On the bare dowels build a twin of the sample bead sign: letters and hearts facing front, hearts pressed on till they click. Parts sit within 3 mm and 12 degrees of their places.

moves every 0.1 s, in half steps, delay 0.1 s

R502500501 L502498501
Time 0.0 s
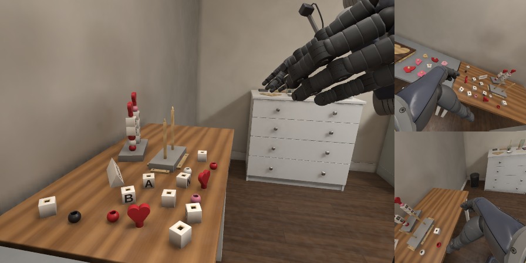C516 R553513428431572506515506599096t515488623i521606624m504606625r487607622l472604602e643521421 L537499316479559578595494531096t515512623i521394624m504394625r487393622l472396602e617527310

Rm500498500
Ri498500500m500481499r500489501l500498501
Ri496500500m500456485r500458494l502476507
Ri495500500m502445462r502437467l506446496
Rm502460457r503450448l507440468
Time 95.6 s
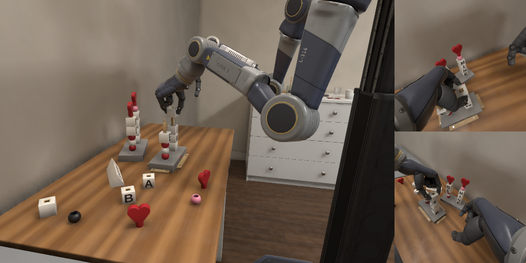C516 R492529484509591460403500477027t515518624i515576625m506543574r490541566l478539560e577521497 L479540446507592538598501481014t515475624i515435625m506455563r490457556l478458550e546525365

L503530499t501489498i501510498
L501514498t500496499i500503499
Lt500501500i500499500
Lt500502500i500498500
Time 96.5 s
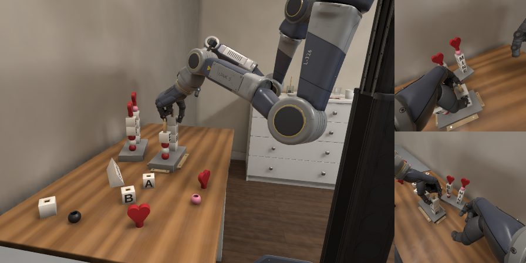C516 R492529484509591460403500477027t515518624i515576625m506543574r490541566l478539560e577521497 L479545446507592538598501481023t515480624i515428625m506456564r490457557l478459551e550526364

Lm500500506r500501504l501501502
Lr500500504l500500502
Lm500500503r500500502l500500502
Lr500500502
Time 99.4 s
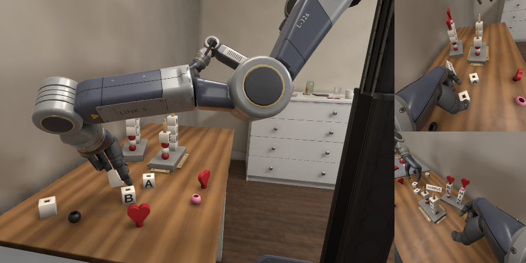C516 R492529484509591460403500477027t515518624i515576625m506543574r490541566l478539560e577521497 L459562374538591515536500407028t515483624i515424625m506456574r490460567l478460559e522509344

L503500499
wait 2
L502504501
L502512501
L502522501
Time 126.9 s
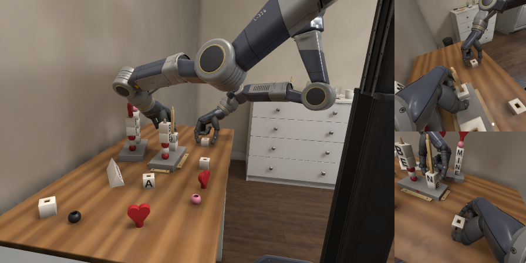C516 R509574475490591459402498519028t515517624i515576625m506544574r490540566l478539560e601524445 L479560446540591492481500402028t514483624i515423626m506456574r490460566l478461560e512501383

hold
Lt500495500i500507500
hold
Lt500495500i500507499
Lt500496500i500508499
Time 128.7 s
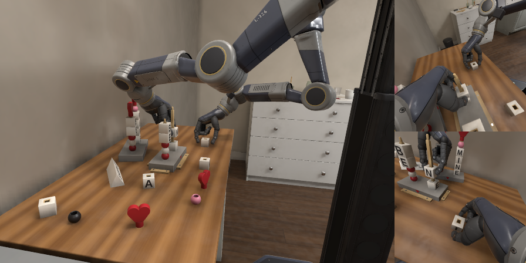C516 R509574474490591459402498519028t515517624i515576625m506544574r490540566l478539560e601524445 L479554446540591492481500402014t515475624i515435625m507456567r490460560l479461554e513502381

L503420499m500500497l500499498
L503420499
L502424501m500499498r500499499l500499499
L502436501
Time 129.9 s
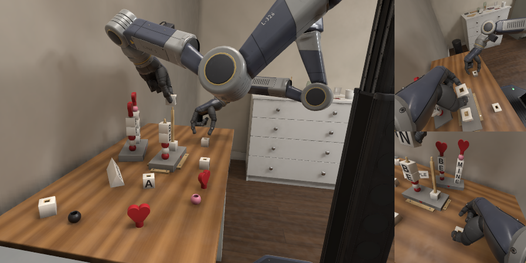C516 R504562471490591459402498520028t515517624i515576625m506544574r490540566l478539560e601525449 L479526433541591499497501400015t515475624i515435625m507455563r490458556l478459551e515506369

R421454444 L501496403500466500500
R428464445500500500500 L502496404500468500500e543528453
R436476444501500498500 L502496404498468499500
R454496444 L504498406498468499500
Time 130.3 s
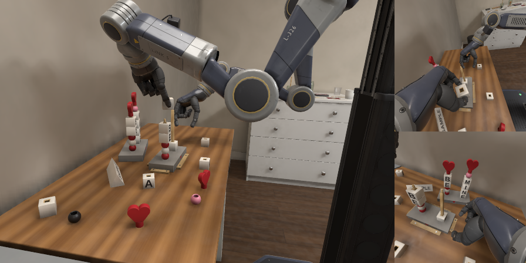C516 R487552459492591460402500519028t515517624i515576625m506544574r490540566l478539560e592528469 L478525412539591510523501403015t515475624i515435625m507455563r490458556l478459551e525515357

R474516448 L501498412500470500500
R488524461 L503496430500476500500
R497518475 L504496454498484499500
R501512487 L502498475498492499500
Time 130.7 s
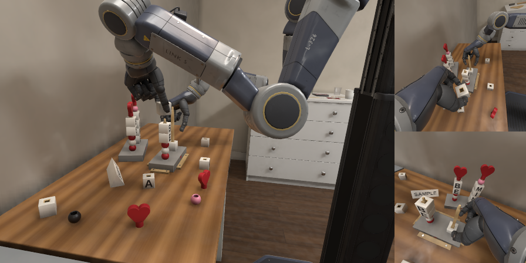C516 R480554448493591460402501519028t515517624i515576625m506544574r490540566l478539560e584527477 L478525394536591519545501411015t515475624i515435625m507455563r490458556l478459551e534519352

R500506494 L502500490
L501500498
hold
L502498501500500500500
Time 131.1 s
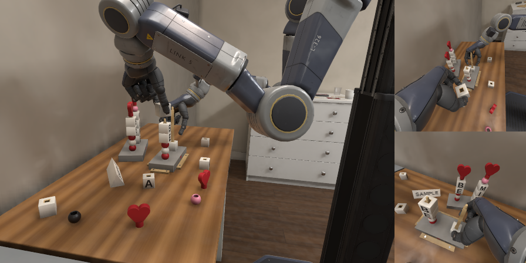C516 R479556446493591460402500519028t515517624i515576625m506544574r490540566l478539560e584527477 L478525390536591520548500412015t515475624i515435625m507455563r490458556l478459551e535519351

hold
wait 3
R503500503 L502498501
hold
L504498502
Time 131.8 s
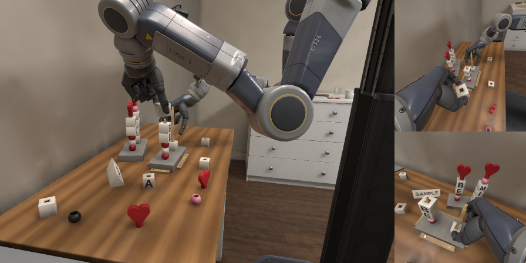C516 R479556446493591460402500519028t515517624i515576625m506544574r490540566l478539560e585527477 L478525390536591520548500412015t515475624i515435625m507455563r490458556l478459551e534519351

hold
hold
R502504501
R502512501
R503522499
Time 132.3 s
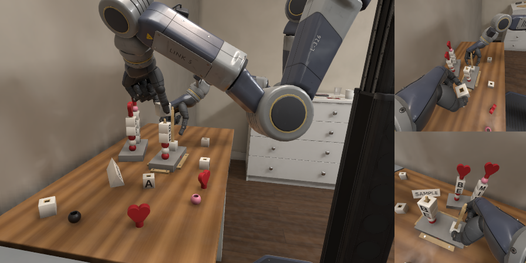C516 R479557447493591460402500519028t515517624i515576625m506544574r490540566l478539560e585527477 L478525390536591520548500412015t515475624i515435625m507455563r490458556l478459551e534519351

R501532498
R501536498
R503534499
R503526499
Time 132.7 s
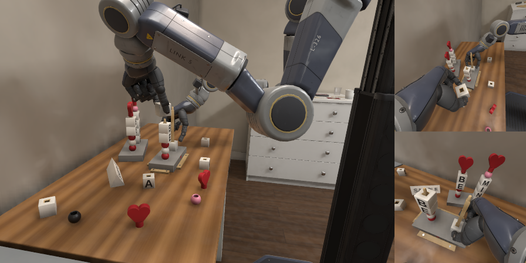C516 R479563446493591460402501519028t515517624i515576625m506544574r490540566l478539560e586528476 L478525390536591520548500412015t515475624i515435625m507455563r490458556l478459551e534519351

R502516501 L502498501
hold
R502500501
Lt500487497r500499500
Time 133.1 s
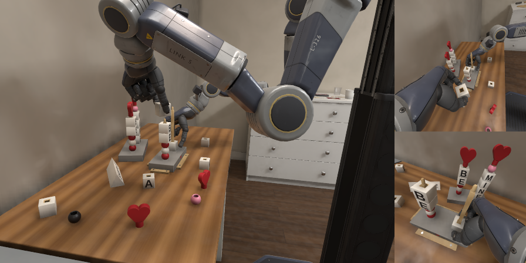C516 R479567446493591460402501519028t515517624i515576625m506544574r490540566l478539560e586528475 L478525390536591520548500412015t515475624i515435625m507455563r490458556l478459551e534519351

Rt500505500i500495500
hold
Ri500495500
Rt500503500i500495500
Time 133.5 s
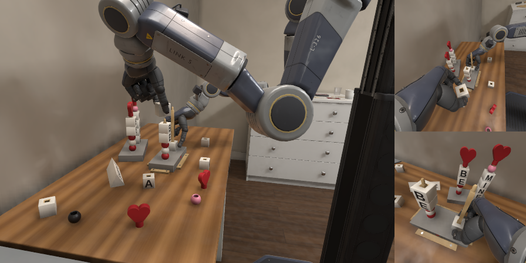C516 R479567446493591460402500519022t515521624i516572626m506544574r490540566l478539560e586528475 L478525390536591520548500412015t515475624i515435625m507455563r490457556l478459551e534519351

Rt500503500i500495500
Rt500503500i500495500
Rt500503500i500495500
Rt500499500i500499499
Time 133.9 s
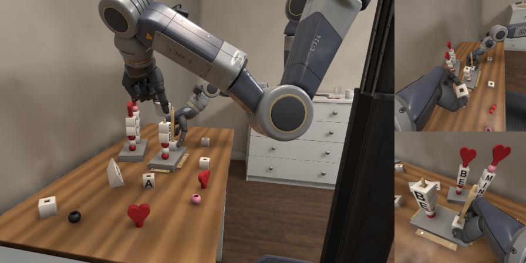C516 R479567446493591460402500519016t515524624i516567626m506544574r490540566l478539560e586528475 L478525390536591520548500412015t515475624i515435625m507455563r490457556l478459551e534519351

Rt500505499i500494498r500500499l500500499
Rt500511498i501489497m500500497r500500497l501500497
Rt501514497i502486496
Rm500500497r500500497l501501497
Rt501514496i502486496m500500497r500500497l501500497
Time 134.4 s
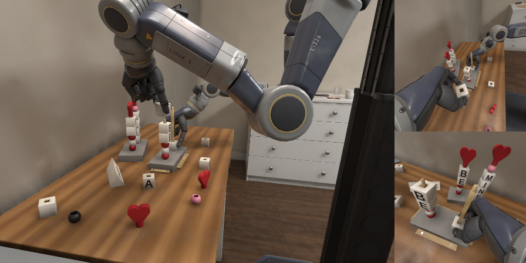C516 R479567446493591460402500519015t515525624i515565625m506544571r490540563l479539557e586528475 L478525390536591520548500412015t515475624i515435625m507455563r490457556l478459551e534519351

R502494501m500500497r500500497l500500498
R502482501t501514497m500500497r500500497l500500498
R502468501m500500497r500501497l500500498
R502454501502500501500e490498515
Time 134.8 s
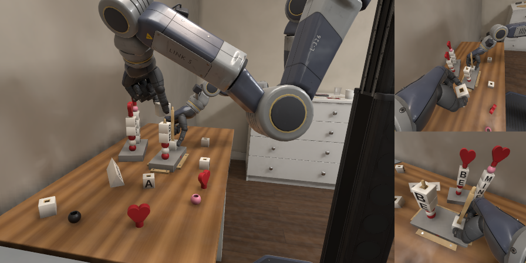C516 R479566446492591460402500519014t515525624i516565625m507544568r490540560l479539555e586528475 L478525390536591520548500412015t515475624i515435625m507455563r490457556l478459551e534519351

R502438501m500500497r500501498l500501498e485498520
R502426501e478496521
R503420499e472494525
R503420499m500501498r499501499l500501499e466492530
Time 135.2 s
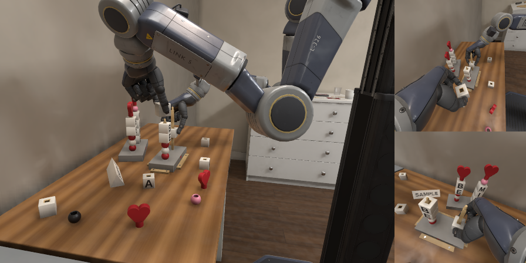C516 R479553446492592461402500519014t515525624i516565625m507544564r491541557l479540552e584527478 L478525390536591520548500412015t515475624i515435625m507455563r490457556l478459551e534519351

R502420501e461490532
R502422501e457486532
R503426499r500502499e455484531
R502438501e459484526
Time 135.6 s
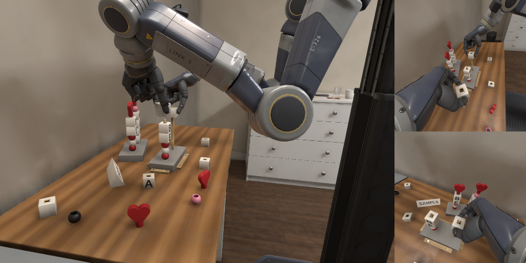C516 R479536446492592461402500519015t515525624i516565625m507545563r490542556l478541551e576525484 L478525390536591520548500412015t515475624i515435625m507455563r490457556l478459551e534519351

R502456501e470488520
R503474499500502500500
R503490499500508500500
R502496501499516502500 Lt502487497
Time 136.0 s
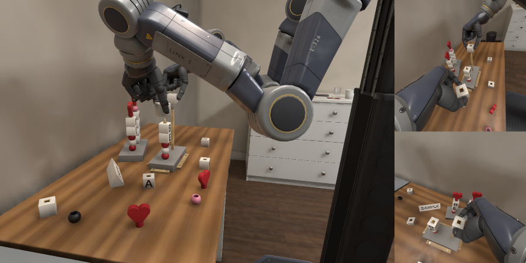C516 R479526446492592461402500520015t515525624i516565625m507545563r490543556l478541551e570522488 L478525390536591520548500412015t515475624i515435625m507455563r490457556l478459551e534519351

R504498500498524499500
R505500498500530500500
R504500500500534500500
R504500500500536500500
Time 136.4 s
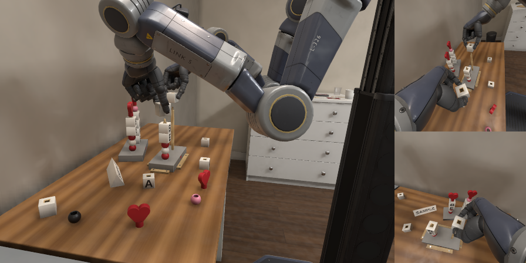C516 R479525446485591462407500537015t515525624i516565625m507545563r490543556l478541551e570523486 L478525390536591520548500412015t515475624i515435625m507455563r490457556l478459551e534519351

R503498499500536500500
R503498497500536500500
R505498498500536500500
R505498498500534500500
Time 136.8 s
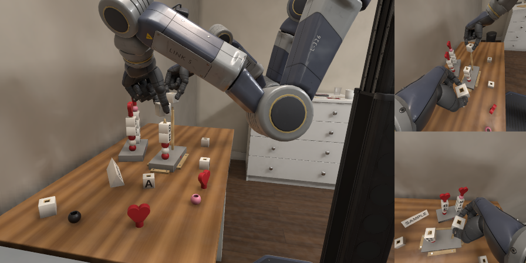C516 R479525446475591467420500561015t515525624i516565625m507545563r490543556l478541551e568523483 L478525390536591520548500412015t515475624i515435625m507455563r490457556l478459551e534519351

R504498500500536500500
R504498500500536500500
R503498499502536501500e462486493
R503500499500536500500
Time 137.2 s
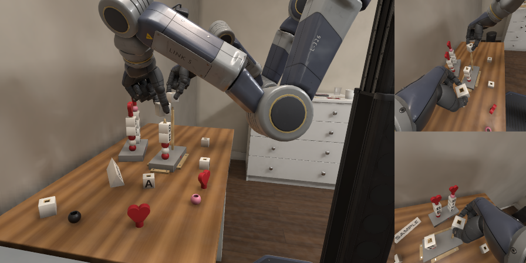C516 R480525446467591475440500580015t515525624i516565625m507545563r490543556l478541551e562522481 L478525390536591520548500412015t515475624i515435625m507455563r490457556l478459551e534519351

R503498499500536500500
R503498497501534498500
R503498497501534498500
R503496499500534500500e478492463
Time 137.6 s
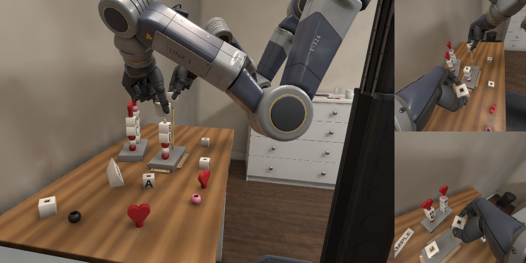C516 R480525446462591485464500593015t515525624i516565625m507545563r490543556l478541551e554519477 L478525390536591520548500412015t515475624i515435625m507455563r490457556l478459551e534519351

R501494498499532502500e502506436
R503498497499530502500e520512413
R505500498500532500500e526508405
R504500500500534500500e521498407
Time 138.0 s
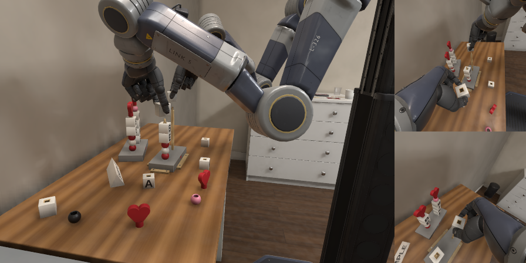C516 R479524446459591495488500599015t515525624i516565625m507545563r490543556l478541551e554519464 L478525390536591520548500412015t515475624i515435625m507455563r490457556l478459551e534519351

R503500499500534500500e513488415
R503500499500532500500e507484429
R504500502500522500500e503486451
R504500502500512500500
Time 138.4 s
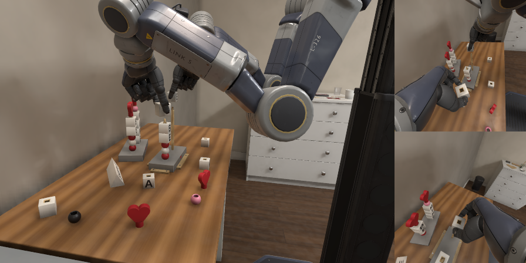C516 R480524445459591505513500599015t515525624i516565625m507545563r490543556l478541551e557518446 L478525390536591520548500412015t515475624i515435625m507455563r490457556l478459551e534519351

R502498501500506500500e500494483
R503498503502504501500e503494486
Re503498493
R502500501500500500500
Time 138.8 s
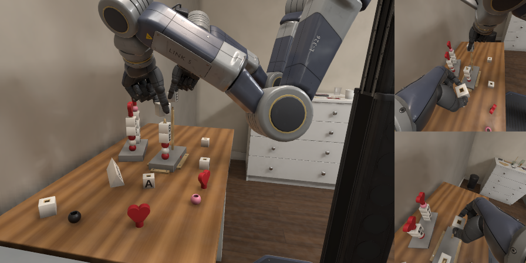C516 R480524446460591508519500598015t515525624i516565625m507545563r490543556l478541551e558516441 L478525390536591520548500412015t515475624i515435625m507455563r490457556l478459551e534519351

hold
hold
R503504503
R503510503499502497500e502498494
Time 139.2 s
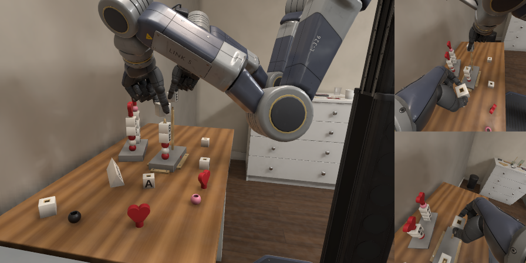C516 R480525446460591508519500598015t515525624i516565625m507545563r490543556l478541551e558516441 L478525390536591520548500412015t515475624i515435625m507455563r490457556l478459551e534519351

R503516503500502496500e505498489
R502522501500500496500e506500491
R502526501e507502499
R504528502498502499500
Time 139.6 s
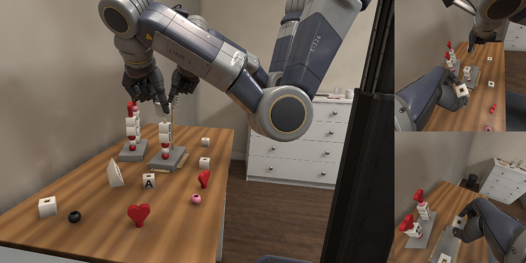C516 R480528446462592508520500598015t515525624i516565625m507545563r490543556l478541551e559516440 L478525390536591520548500412015t515475624i515435625m507455563r490457556l478459551e534519351

R503536503
R501546503500500500500
R502562501
R502576501
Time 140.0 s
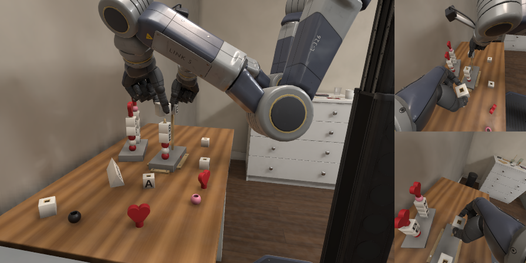C516 R480537446463593508521500598015t515526624i516565625m507545563r490543556l478541551e561518441 L478525390536591520548500412015t515475624i515435625m507455563r490457556l478459551e534519351

R503582499
R504582500
R504580502
R502574501
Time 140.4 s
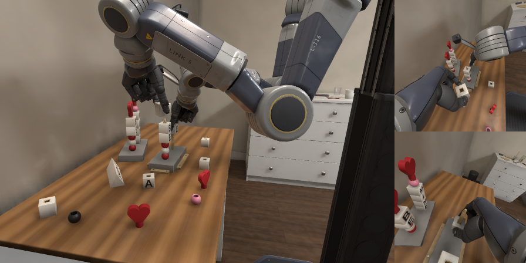C516 R480554446463593508521499598015t515526624i516566625m507545563r490543556l478541551e565520444 L478525390536591520548500412015t515475624i515435625m507455563r490457556l478459551e534519351

R502552501
R502532501t501510497i501490497
R502516501t500503499i500496499
Rt500499500i500501500
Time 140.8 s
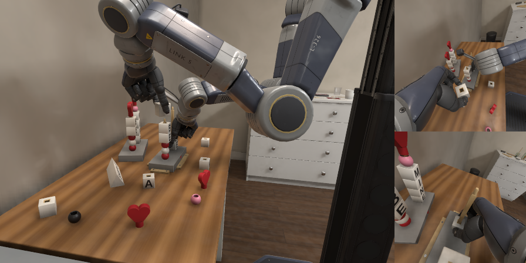C516 R480566446463593508521499598015t515526624i516566625m507545563r490543556l478541551e565521445 L478525390536591520548500412015t515475624i515435625m507455563r490457556l478459551e534519351

Rt500498500i500502500
Rt500497500i500503500
Rt500496500i500504500
Rt500494500i500508500m500499505r500498504l500500503
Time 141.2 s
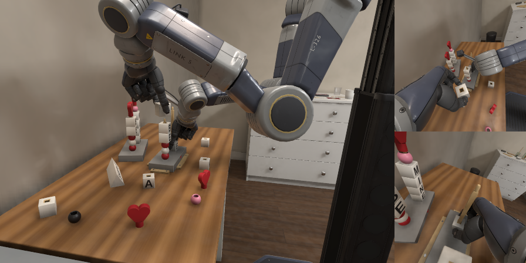C516 R480567446463593508521500598019t515523624i515569625m507545563r490543556l478541551e565521445 L478525390536591520548500412015t515475624i515435625m507455563r490457556l478459551e534519351

Rm500498507l500499503
Ri500504500m500499508r500498507l501498506
Rm500500506r500500504
Rm500500504r500500504l500500503
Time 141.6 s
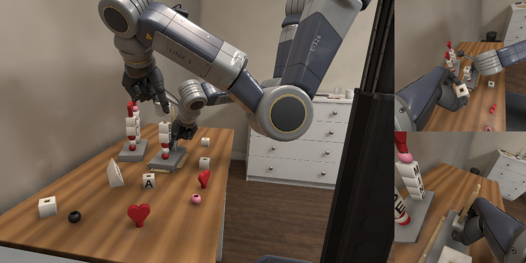C516 R480567446463593508521500598027t515518624i515576625m507543570r490541562l479540556e565521445 L478525390536591520548500412015t515475624i515435625m507455563r490457556l478459551e534519351

Rm500500503l500500502
Rr500500502
hold
Rr500499501l501500501
R504498500r500499501
R513490499
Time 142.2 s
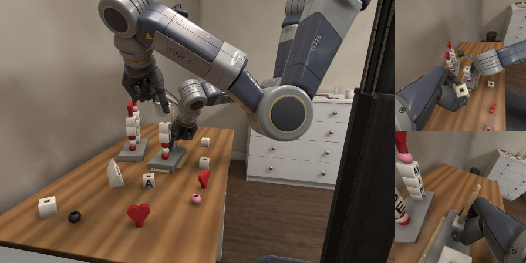C516 R480567446463593508521500598027t515518624i515576625m507543574r490540565l479539559e565521445 L478525390536591520548500412015t515475624i515435625m507455563r490457556l478459551e534519351

R525480497
R539470499500494500500
R547466502500488500500
R539476511499480502500
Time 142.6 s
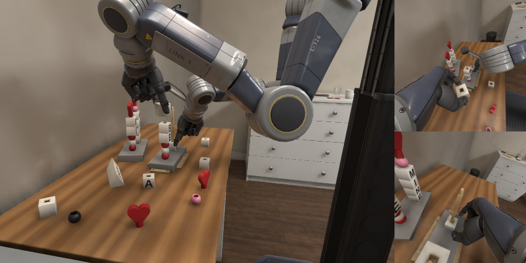C516 R486563445463593507518500598027t515518624i515576625m507543574r490540566l479539560e569523447 L478525390536591520548500412015t515475624i515435625m507455563r490457556l478459551e534519351

R528490520499472502500
R522498526500466500500
R519500527500464500500
R517500526500464500500 Lt500487497i502514495
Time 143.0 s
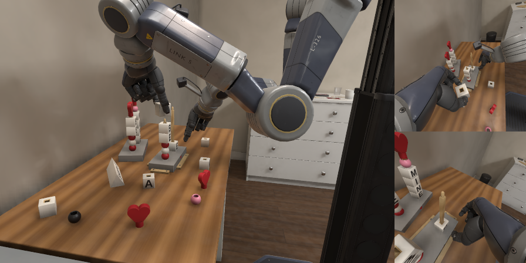C516 R492560449462592498496500600027t515518624i515576625m507543574r490540566l479539560e580527456 L478525390536591520548500412015t515475624i515435625m507455563r490457556l478459551e534519351

R517500526501464503500
R519502527501464503500
R519502527499464502500
R517500528499466502500
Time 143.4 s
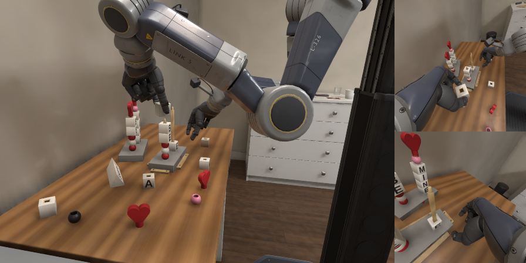C516 R496561454463592488468500595027t515518624i515576625m507543574r490540566l479539560e591528468 L478525390536591520548500412015t515475624i515436625m507455563r490457556l478459551e534519351

R517502528500466500500 L501500503
R517502526500464500500 L501500513500504500500
R517500526499464502500 L503498529500510500500
R517500526499464502500e542484539 L502498553500518500500
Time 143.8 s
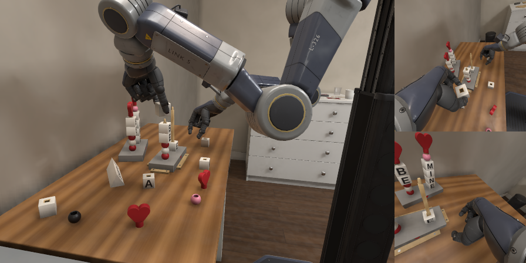C516 R499561459467592480447500585027t515518624i515576625m507543574r490540566l479539560e602526477 L478525391536591519547500412015t514475624i515436625m507455563r490457556l478459551e534519352

R517502526497464501500 L502498574499526502500
R517502526497464501500 L502498590499530502500
R517500526500464500500 L502498596500532500500
R515500526500464500500 L502498596502534501500
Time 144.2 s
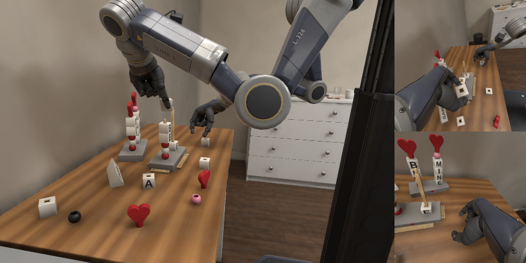C516 R503562465475592469423500564027t515518624i515576625m507543574r490540566l479539560e612522485 L478525409539591511527499404015t514475624i515436625m507455563r490457556l478459551e527516355

R516502524499464502500 L502498596502534501500
R518502525499464502500e515474554 L502500596500534500500
R518502525500464500500e506470565 L502498596500532500500
R516500524500466500500 L504498590502530501500
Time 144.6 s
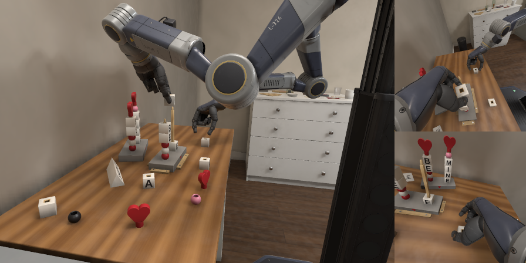C516 R507562470484592463409500541027t515518624i515576625m507543574r490540566l479539560e616518493 L479525430541591500501499400015t514475624i515436625m507455563r490457556l478459551e517508365

R513500521497468501500 L504498580501528503500
R509500515497476501500 L503498557501520503500
R507498509500486500500 L502498533502512501500
R506498502500494500500 L501498513
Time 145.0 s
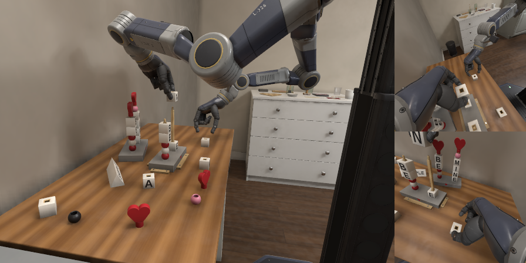C516 R509562475492591460402500521027t515518624i515576625m507543574r490540566l479539560e616510508 L479525445540591492482499402015t514475624i515436625m507455563r490457556l478459551e509499377

L501498503502502501500
hold
hold
Lt502486497i502513497
hold
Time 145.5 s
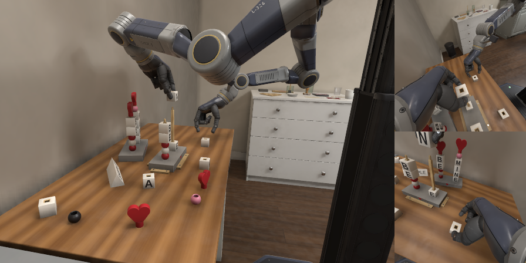C516 R509562475492591460402500519027t515518624i515576625m507543574r490540566l479539560e615509510 L479525447540591492480500402015t514475624i515436625m507455563r490457556l478459551e508497379

hold
hold
R502498496 L502498494
R502498494
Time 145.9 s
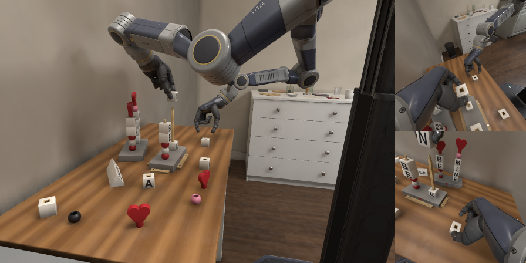C516 R509562475492591460402500520027t515518624i515576625m507543574r490540566l479539560e615509510 L479525447540591492481500402015t515475624i515435625m507455563r490457556l478459551e509497379

hold
hold
hold
L502504496
L502510496502498501500
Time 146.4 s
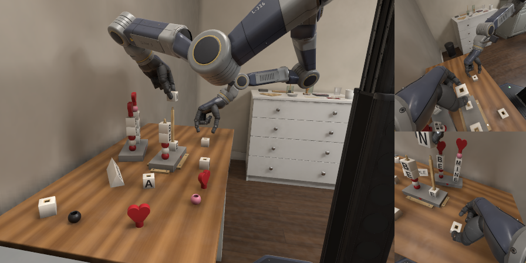C516 R509562475492591460402500520027t515518624i515576625m507543574r490540566l479539560e615509510 L479525446540591492481500402015t515475624i515435625m507455563r490457556l478459551e509497379

L503518497
L503524499504498502500
L501528498
L501530498
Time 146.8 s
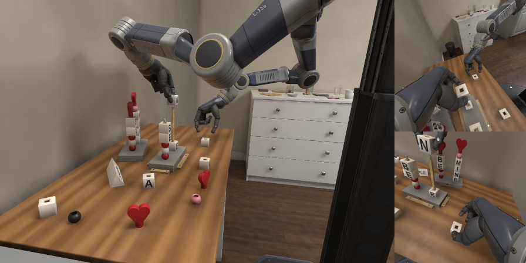C516 R509562475492591460402500520027t515518624i515576625m507543574r490540566l479539560e615509510 L479529446539592494482502402015t515475624i515435625m507455563r490457556l478459551e510499378

L501538498
L503552497
L503568497
L501578498
